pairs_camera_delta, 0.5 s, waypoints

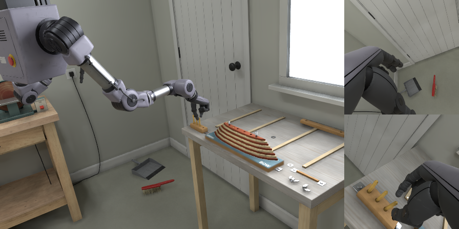R 146 10 1530, 13 92 36, 69 -34 63, 11, tips 15 28 124, 22 65 125, 5 43 74, -11 40 66, -27 38 59. L -500 -218 1752, 13 92 37, -65 36 -67, 96, tips 15 12 123, 26 -105 124, 5 -106 125, -16 -106 122, -39 -100 104. Base. Camera 661, -13 -92 -36

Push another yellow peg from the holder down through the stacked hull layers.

R: position x=+0 y=+9 z=+4 rotation rx=+0.0 ry=+0.4 rz=+0.2 grip=-2 thumb thumb_x=+1 thumb_y=+2 thumb_z=+0 index index_x=+0 index_y=-3 index_z=+0 middle middle_x=+0 middle_y=+0 middle_z=+0 ring ring_x=+0 ring_y=+1 ring_z=+0 little little_x=+0 little_y=+0 little_z=+0 | L: position x=+0 y=+0 z=+0 thumb thumb_x=+0 thumb_y=+0 thumb_z=+0 little little_x=+0 little_y=+0 little_z=+0 | base forward=+0 left=+0 turn_left=+0.0
